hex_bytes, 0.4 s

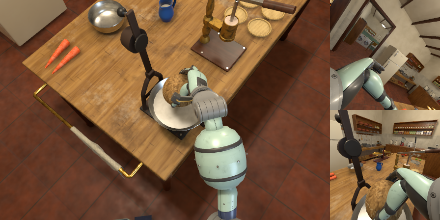R 26 716 403, -44 87 23, 30 -10 95, 96, tips 15 -13 122, 21 98 126, 4 102 125, -12 97 122. L -825 589 98, 52 23 82, 83 10 -55, 96, tips 15 12 123, 21 -106 124, 4 -106 125, -13 -107 122. Camera 1785, -3 91 41, 100 3 0

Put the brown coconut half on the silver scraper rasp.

7737EB8F8800800800226800800800800800800800800800800800800800800800800800800000800800800800800800800800800800800800
